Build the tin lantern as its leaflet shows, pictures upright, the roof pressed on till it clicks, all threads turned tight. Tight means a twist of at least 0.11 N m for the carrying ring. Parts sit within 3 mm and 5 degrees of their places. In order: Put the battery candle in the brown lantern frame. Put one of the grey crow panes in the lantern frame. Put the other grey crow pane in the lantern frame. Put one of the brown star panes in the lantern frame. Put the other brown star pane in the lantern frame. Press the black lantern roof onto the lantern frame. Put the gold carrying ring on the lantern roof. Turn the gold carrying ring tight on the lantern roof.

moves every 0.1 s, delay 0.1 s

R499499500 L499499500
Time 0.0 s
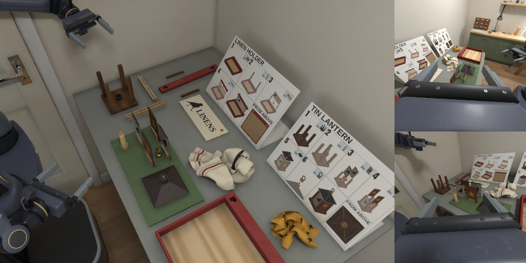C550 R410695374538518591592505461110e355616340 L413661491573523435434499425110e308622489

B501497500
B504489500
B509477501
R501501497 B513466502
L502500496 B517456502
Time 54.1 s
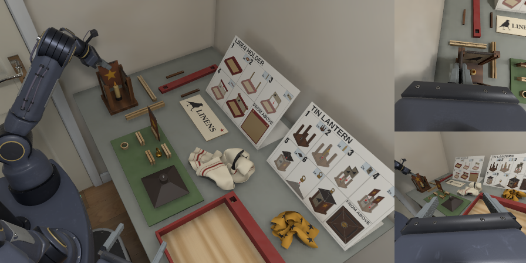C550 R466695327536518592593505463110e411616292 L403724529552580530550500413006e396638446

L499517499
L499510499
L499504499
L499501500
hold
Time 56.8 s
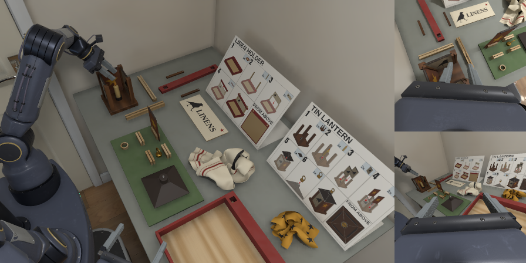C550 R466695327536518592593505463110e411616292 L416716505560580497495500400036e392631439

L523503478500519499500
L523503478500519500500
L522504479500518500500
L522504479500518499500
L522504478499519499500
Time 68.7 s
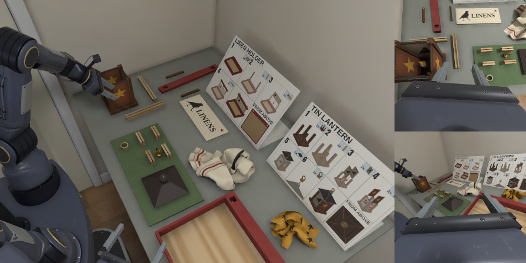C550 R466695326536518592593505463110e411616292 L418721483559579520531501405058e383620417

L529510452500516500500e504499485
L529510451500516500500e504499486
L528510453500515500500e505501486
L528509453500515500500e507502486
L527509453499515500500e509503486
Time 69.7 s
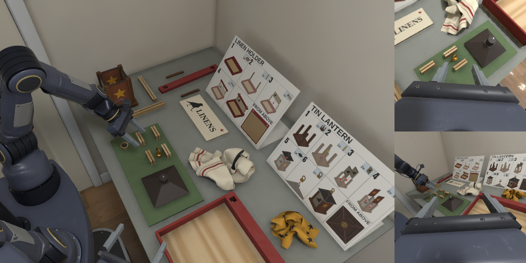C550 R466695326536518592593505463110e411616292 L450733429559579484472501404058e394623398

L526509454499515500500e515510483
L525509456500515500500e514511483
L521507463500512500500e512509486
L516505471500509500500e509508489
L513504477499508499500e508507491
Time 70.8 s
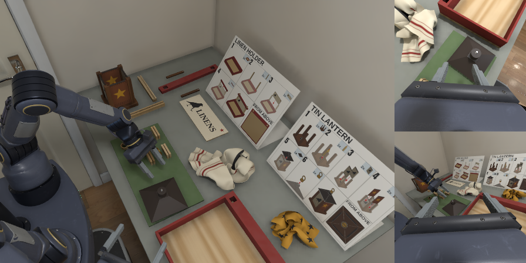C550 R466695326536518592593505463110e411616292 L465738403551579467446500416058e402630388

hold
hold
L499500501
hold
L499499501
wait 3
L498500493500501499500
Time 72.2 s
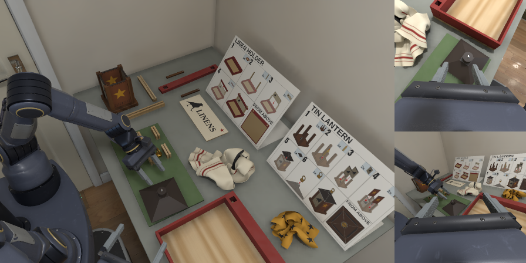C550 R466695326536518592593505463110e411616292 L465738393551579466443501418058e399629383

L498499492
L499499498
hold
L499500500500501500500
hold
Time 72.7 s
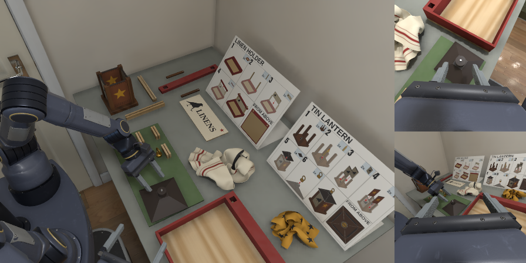C550 R466695326536518592593505463110e411616292 L465738390550579465443500418058e399629381

hold
hold
L502504498
L506511495
L509517493
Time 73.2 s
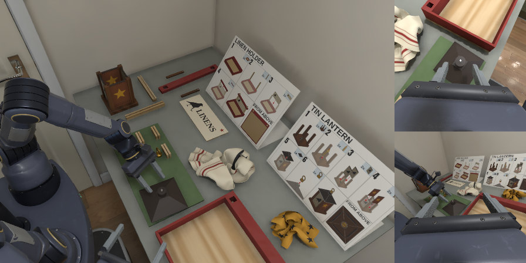C550 R466695326536518592593505463110e411616292 L466740389550579465442500418058e399630381

L511519491499500499460
L509515493499499499460
L507511495500500500460
L503506498500500500500
L500502499500500500460e502504496
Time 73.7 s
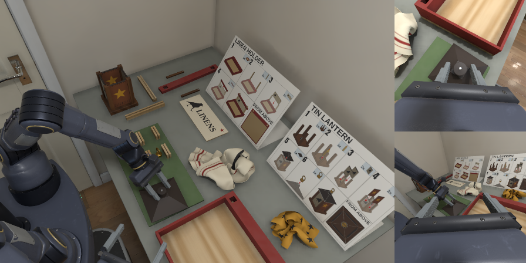C550 R466695326536518592593505463110e411616292 L471748385550579465442500418034e408637379

L498499500500500499466
hold
hold
L499499501
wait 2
L498491502500499500500
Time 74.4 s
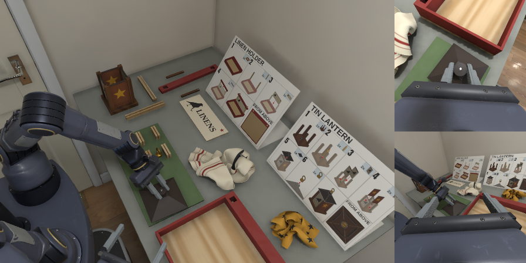C550 R466695326536518592593505463110e411616292 L471748385550579465442500418031e407637378

L496481507500498500500
L491472518500495500500
L486467529500491500500e473477512
L484462535500489500500e468475513
L483460538500488500500e464475514
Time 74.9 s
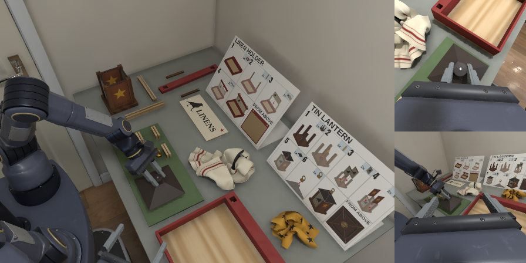C550 R466695326536518592593505463110e411616292 L467736394553579470450500413031e399630382

L482460540500487500500e462477514
L481461541500487500500e462481511
L481462543500486500500e463484508
L480466544500486500500e468489505
L479471546500485500500e474492502
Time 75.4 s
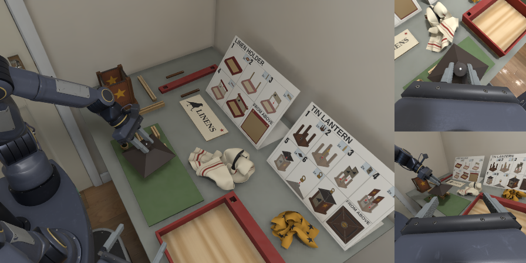C550 R466695326536518592593505463110e411616292 L458716416559579483472500404031e380618388

L478474549500483500500e480495499
L477480551501482500500e488497498
L476485553501481500500e495499499
L475490554500480500500e502500501
L475494554500480500500
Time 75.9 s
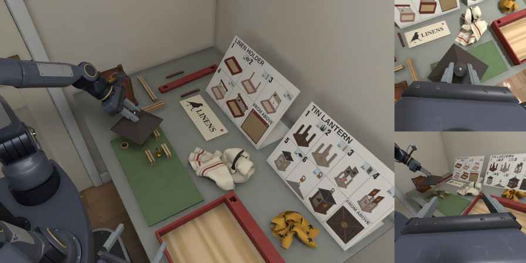C550 R466695326536518592593505463110e411616292 L446705442561579502504500400031e370616389

L474497556501480500500
L474499555501480500500
L475499553501480500500
L474499553500480500500
L473499554500480500500
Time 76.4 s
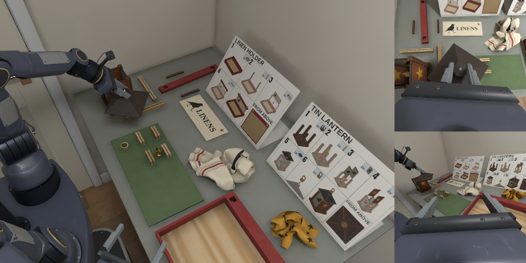C550 R466695326536518592593505463110e411616292 L433704471556579524539500408031e375616394

L474499553501480500500
L474500552501480500500
L474501551500480500500
L474502551500480500500
L474504550501481500500
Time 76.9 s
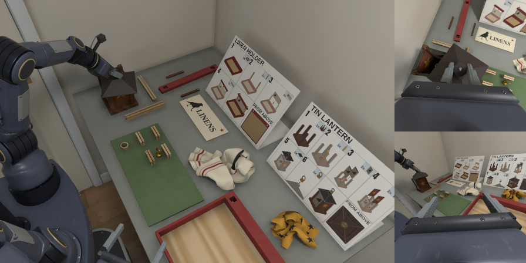C550 R466695326536518592593505463110e411616292 L419705501542579544572500431031e388620408

L476504544501483500500
L480503535500486500500
L485502526500490500500
L490502516501493500500
L494501508
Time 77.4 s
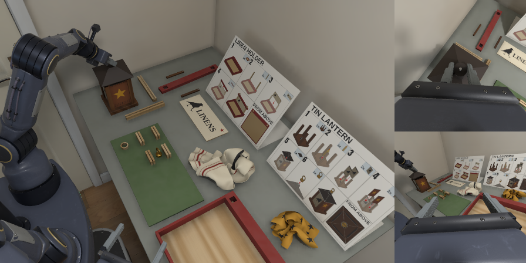C550 R466695327536518592593505463110e411616292 L410707519531579553586500449031e395626418

hold
L499498500
hold
hold
hold
hold
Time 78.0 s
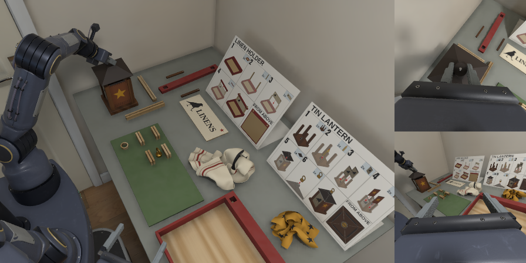C550 R466695327536518592593505463110e411616292 L409707520530579554587501450031e396626418

hold
L499499499
L499499498
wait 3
L499501500
L499503500
L498504500499500499500
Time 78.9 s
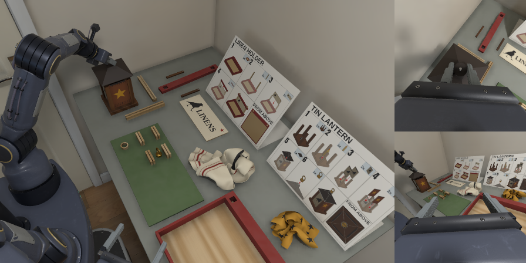C550 R466695327536518592593505463110e411616292 L410708519530579554587501450031e396626418

L498505499
L499505499e503503502
L499505499e504503501
L499505500e501502502
L499505500e499500503
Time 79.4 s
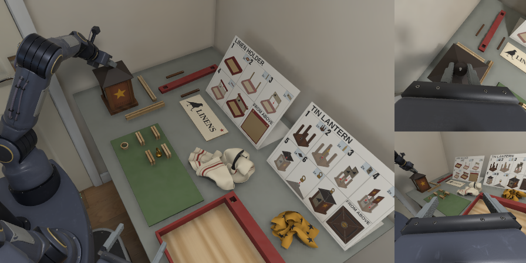C550 R466695327536518592593505463110e411616292 L409711519531579553587500450031e396627420

L499504499e500500503
Le500500501
hold
hold
hold
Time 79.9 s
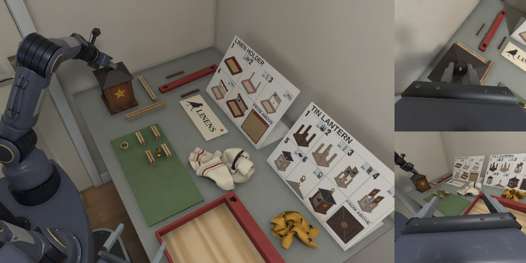C550 R466695326536518592593505463110e411616292 L409712519531579553587500450031e396627421

L499503500
L499506500
L499509500
L499511499
L499514500
L499515499
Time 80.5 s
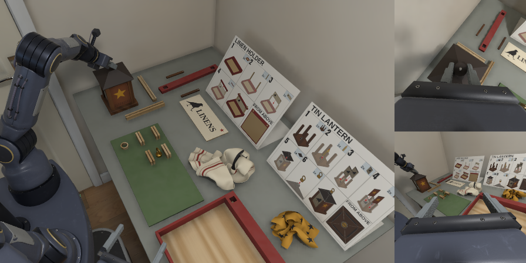C550 R466695326536518592593505463110e411616292 L409712519532578554587500450031e395626422

L499516499
L499515499
L499512499
L499508499
L499504499
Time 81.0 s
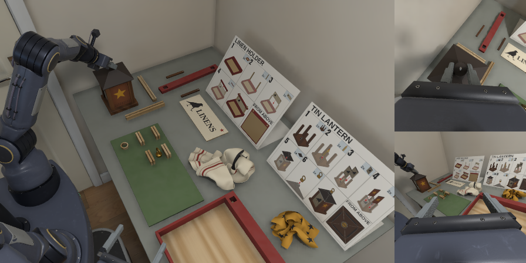C550 R466695326536518592593505463110e411616292 L409713519532577555587500450031e394626422

L499501499
hold
hold
L499499500500500500500
hold
hold
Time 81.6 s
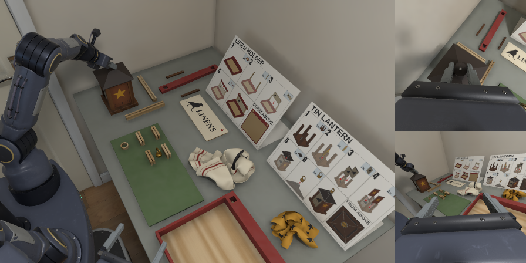C550 R466695326536518592593505463110e411616292 L409713519531578554587500450031e395626421

hold
L499499500500500500523
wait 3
L499500499
hold
hold
L497495496499500500500
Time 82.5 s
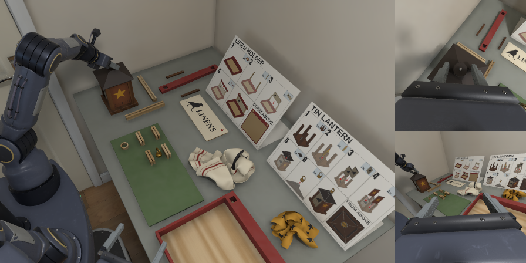C550 R466695327536518592593505463110e411616292 L409713519531578554587500450054e395626421

L494488491
L492479482499501501500
L491472474500503502482
L500482472500508504500
L511499472499514506500
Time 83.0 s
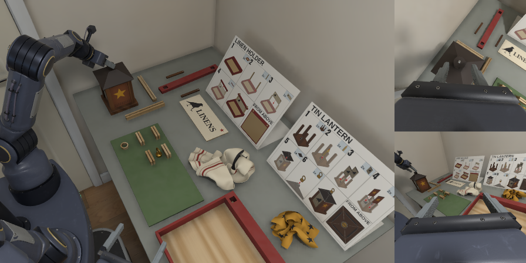C550 R466695327536518592593505463110e411616292 L407705513531579552586501448054e393623412

L518511474499518507500
L519514474499519507500
L519514474499518507500
L519513475499518507500
L519514475500519508500
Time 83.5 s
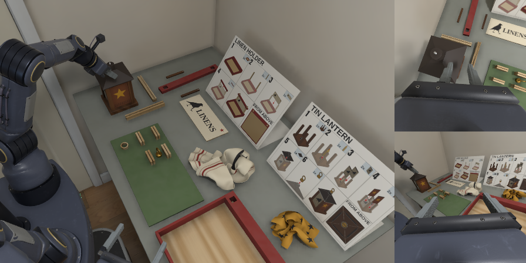C550 R466695326536518592593505463110e411616292 L416709497535584540563510423036e390621405

L518514475500518507500
L518514475499518507500
L518513475499518507500
L519513475499518508500e509505493
L518513475499517507500e510506493
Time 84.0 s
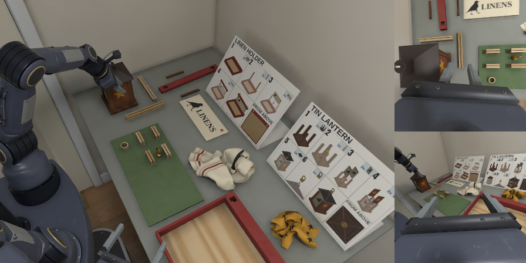C550 R466695326536518592593505463110e411616292 L427717484535590528532516407036e392623403

L518514475499518507500
L518514475500518507500
L518514475500519507500
L518513475499518507500
L517513476499518507500
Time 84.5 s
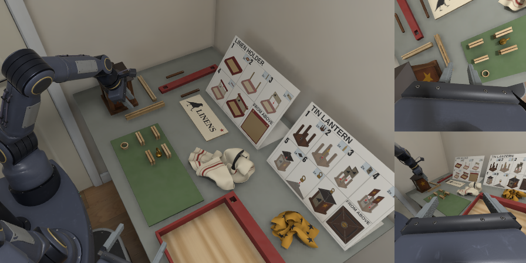C550 R466695326536518592593505463110e410617293 L436724472530594518501518402036e396625400

L517513475499518507500
L517513475499518507500
L517513475499518507500
L516513476500518507500
L517513476500518507500
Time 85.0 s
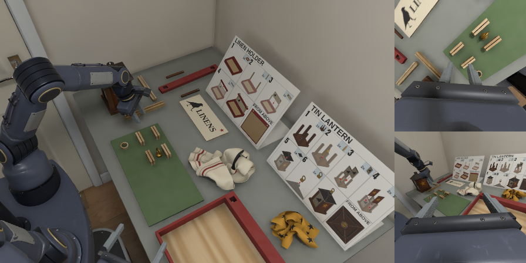C550 R466695326536518592593505463110e410617293 L446732457520598507464514408036e404630397

L517513476499518507500
L517514477499518507500
L516513477499518507500e516515491
L515512478499517507500
L513510481500514506500
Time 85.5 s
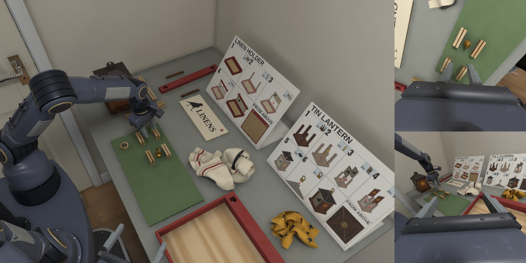C550 R466695326536518592593505463110e410616293 L455738446509600502437507423036e410636393

L511508485500511504500
L508506488499509503500
L507506490499509503500
L504503494
L501501497500502501500
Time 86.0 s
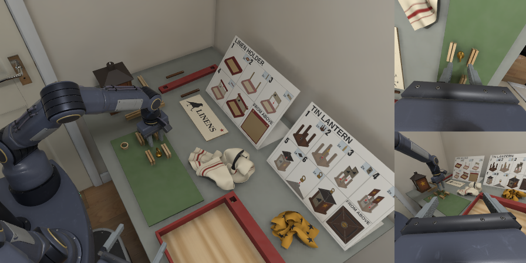C550 R466695326536518592593505463110e410616293 L461743438500600500421500439036e415641391

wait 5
L499499501
hold
hold
L498507501
L498514501500500499500
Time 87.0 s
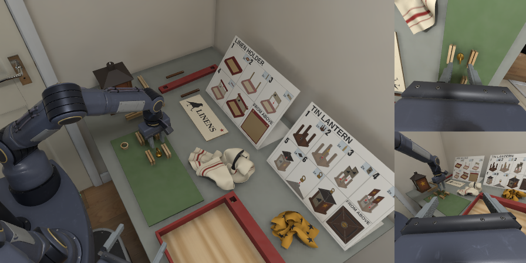C550 R466695326536518592593505463110e411616293 L461743437500600500420500439036e416642391

L498520501
L499522501500500499464
L498520500500500500500
L498514500
L499507500
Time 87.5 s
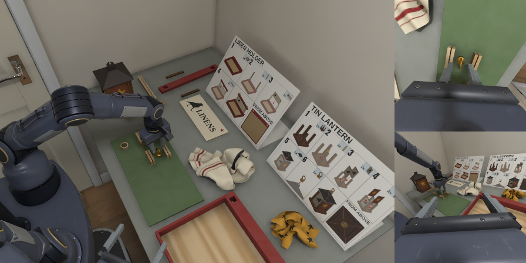C550 R466695326536518592593505463110e411616293 L461754438500600500420500439036e420646393

hold
hold
hold
hold
hold
L498492501500499500500
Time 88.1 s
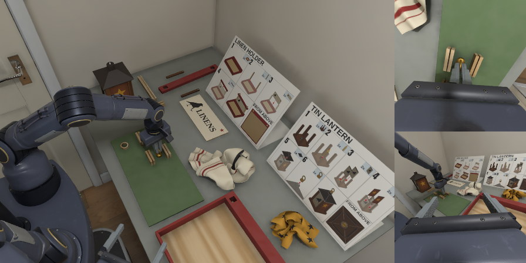C550 R466695326536518592593505463110e410616293 L461755438500600500420500439004e420647393

L496483503500498500500
L491474511500495500500
L486468520500492500500
L482462526500490500500e486484506
L481458528500489500500e485484506
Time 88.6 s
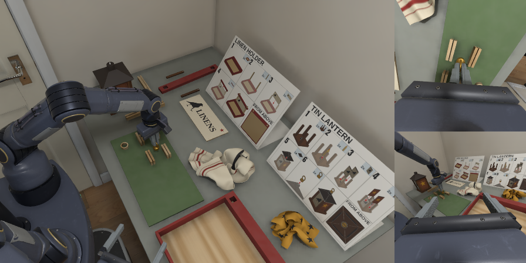C550 R466695326536518592593505463110e411616293 L458745442500600500425501434004e416641394

L480458528500489500500e485484507
L481459528500489500500
L480458528500488500500
L480459528500488500500
L480460528500489500500
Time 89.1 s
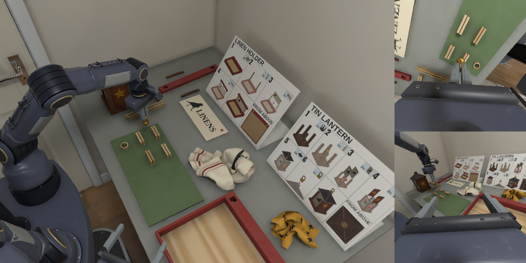C550 R466695326536518592593505463110e411616292 L447721458501600500442501419004e406631399

L479460530500488501500
L479463531500487501500
L477466534500486500500
L475471536500485500500e497499519
L473476539500484500500e500502521
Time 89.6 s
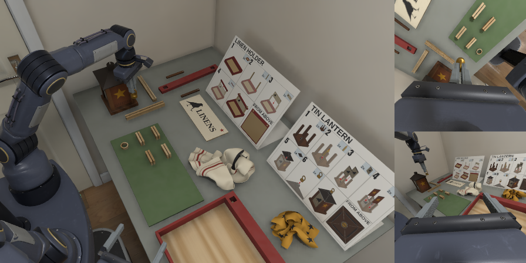C550 R466695326536518592593505463110e411616292 L436702475500600500463500407004e401628407

L471481541501483500500
L470487542501482500500
L470493543500482500500
L471497542500482500500
L471500542500482500500
